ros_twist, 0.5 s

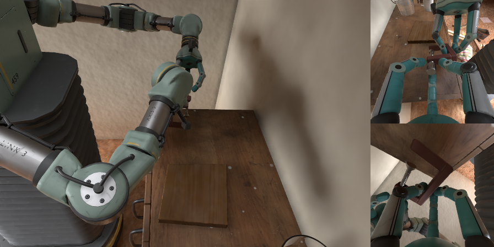R 496 14 123, 0 58 -82, -100 0 0, 10, tips 0 -20 148, 5 8 142, -6 8 143. L 559 82 149, -7 -85 -53, -87 -21 44, 31, tips 0 23 146, 21 -12 146, -20 -12 146. Camera 469 -588 647, 10 71 -70, 99 -6 8

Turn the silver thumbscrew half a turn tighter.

right_twist: {linear: {x: 0.000, y: 0.000, z: 0.000}, angular: {x: 0.00, y: 0.00, z: 0.00}}
right_gripper: {position: 0.000}
right_thumb: {thumb_x: 0.000, thumb_y: 0.000, thumb_z: 0.000}
right_index: {index_x: 0.000, index_y: 0.000, index_z: 0.000}
right_middle: {middle_x: 0.000, middle_y: 0.000, middle_z: 0.000}
left_twist: {linear: {x: 0.000, y: 0.015, z: 0.009}, angular: {x: 0.00, y: 0.00, z: 0.00}}
left_gripper: {position: 0.045}
left_thumb: {thumb_x: 0.000, thumb_y: 0.002, thumb_z: 0.001}
left_index: {index_x: 0.000, index_y: 0.000, index_z: 0.000}
left_middle: {middle_x: 0.000, middle_y: 0.000, middle_z: 0.000}
